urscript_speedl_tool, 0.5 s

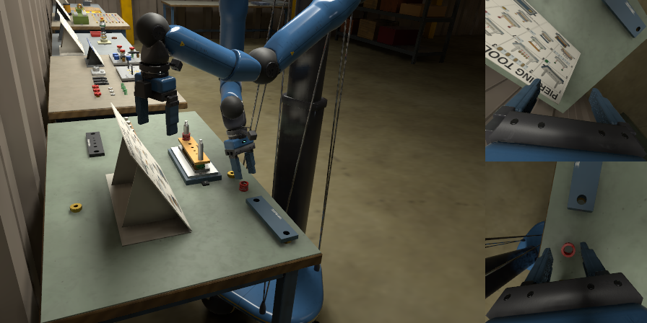R 41 627 1181, 24 94 -24, -71 0 -71, 54. L -193 365 924, 0 100 0, 80 0 -61, 94. Base. Camera 691, 2 44 90, 100 -5 0

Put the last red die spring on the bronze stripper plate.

speedl(in_tool([-0.026, 0.004, 0.062, 0.00, 0.00, 0.00]), a=5) # right
rq_move(133) # right
speedl(in_tool([0.000, 0.000, 0.000, 0.00, 0.00, 0.00]), a=5) # left
rq_move(0) # left
set_base([0.000, 0.000, 0.000])
